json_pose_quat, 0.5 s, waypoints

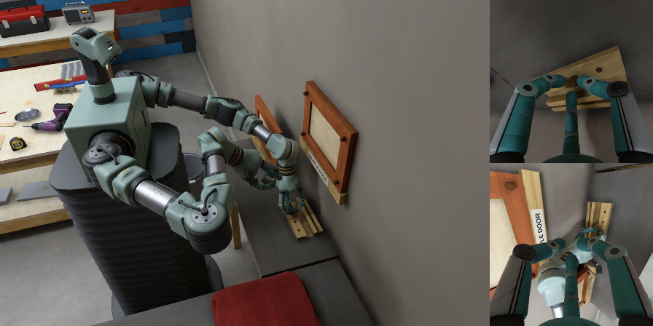R 500 -182 1089, 71 5 -70, -66 39 -64, 19, tips 0 -18 147, 15 9 147, -15 9 146. L 580 -102 848, 5 -31 -95, -15 94 -31, 19, tips 0 18 147, 16 -9 147, -15 -8 146. Base. Camera 366 -965 1841, 5 76 -65, 99 -11 -5
{"right": {"position": [0.500, -0.182, 1.089], "rotation": [0.332, -0.520, 0.763, -0.193], "gripper": 0.019, "thumb": [0.000, -0.018, 0.147], "index": [0.015, 0.009, 0.147], "middle": [-0.015, 0.009, 0.146]}, "left": {"position": [0.580, -0.102, 0.848], "rotation": [0.014, -0.078, 0.984, -0.157], "gripper": 0.019, "thumb": [0.000, 0.018, 0.147], "index": [0.016, -0.009, 0.147], "middle": [-0.015, -0.008, 0.146]}, "base": [0.000, 0.000, 0.000]}

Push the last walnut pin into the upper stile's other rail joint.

{"right": {"index": [0.014, 0.008, 0.147]}, "left": {"position": [0.580, -0.102, 0.840], "rotation": [0.014, -0.077, 0.985, -0.156], "gripper": 0.015, "thumb": [0.000, 0.013, 0.147], "index": [0.012, -0.006, 0.147], "middle": [-0.012, -0.007, 0.147]}}
